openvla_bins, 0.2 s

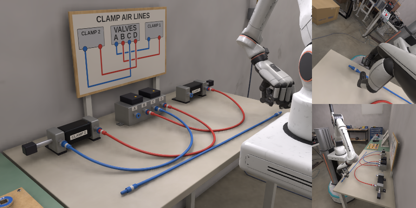R 479 16 1209, 0 94 33, 67 25 -70, 10, tips 25 44 155, 25 90 157, 9 62 105, -14 57 94, -31 56 85. Base. Camera 473, -1 -94 -34

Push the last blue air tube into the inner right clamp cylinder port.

128 142 133 128 128 128 20 128 128 128 128 128 128 128 128 128 128 128 128 128 128 128 128 128 128
